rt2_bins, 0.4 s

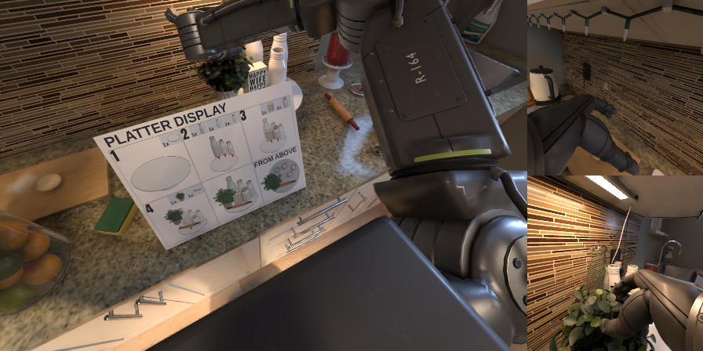R 706 -195 260, 65 3 -76, 31 -92 22, 37, tips 12 15 104, 20 65 105, 5 64 105, -8 34 53, -18 33 48. L 602 295 317, 66 -41 -62, -54 -84 -2, 76, tips 12 5 105, 20 -83 106, 5 -84 105, -9 -34 55, -18 -33 49. Base. Head -27 55. Camera 119 -32 530, 50 -26 -82, -45 -89 0

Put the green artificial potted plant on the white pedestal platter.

0 123 126 147 128 128 128 49 128 127 128 128 132 128 128 133 128 128 128 128 128 128 129 128 128 128 128 128 128 15 128 128 128 128 128 128 128 128 128 128 128 128 128 128 128 128 128 128 128 128
